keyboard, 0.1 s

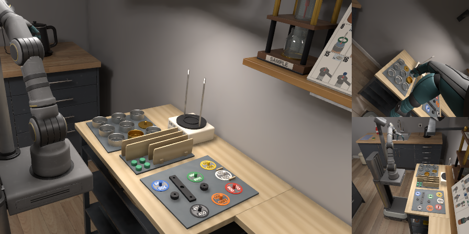R -580 365 1336, 0 100 0, 83 0 55, 81, tips 13 -10 103, 18 89 104, 3 90 105. Base. Camera 1663, 4 44 90, 100 -8 0

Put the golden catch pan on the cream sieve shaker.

B 12 22 0.2
